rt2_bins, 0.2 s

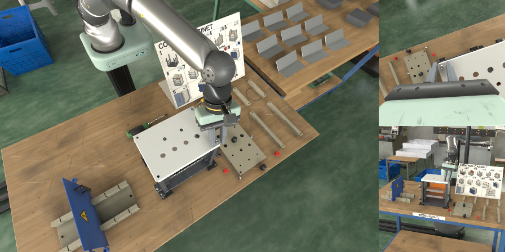R 789 115 240, 36 -9 -93, -23 -97 0, 21. Base. Camera 935 -81 750, -40 26 -88, 52 86 2

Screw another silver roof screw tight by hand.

0 128 129 128 128 128 196 205 128 128 128
